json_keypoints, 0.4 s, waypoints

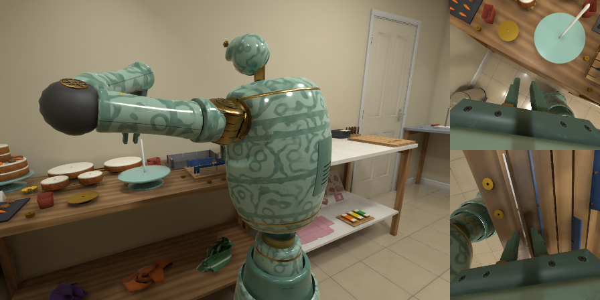R 351 -152 940, 0 0 -100, 87 -49 -1, 26. L 411 305 1107, 40 0 -92, -24 -97 -10, 22. Base. Camera -253 689 1222, 57 -79 -22, -82 -58 -3
{"right": {"points": [351.2, -152.9, 1060.0, 330.8, -141.1, 940.1, 370.8, -163.5, 939.9]}, "left": {"points": [363.4, 304.8, 1217.5, 406.2, 284.7, 1105.3, 416.0, 325.0, 1109.5]}, "base": [0.0, 0.0, 0.000]}

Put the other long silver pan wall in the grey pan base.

{"right": {"points": [350.1, -150.3, 1006.4, 330.0, -139.3, 886.4, 369.8, -162.0, 886.4]}, "left": {"points": [363.7, 304.7, 1217.3, 406.5, 284.7, 1105.0, 416.3, 324.9, 1109.3]}, "base": [0.0, 0.1, 0.001]}
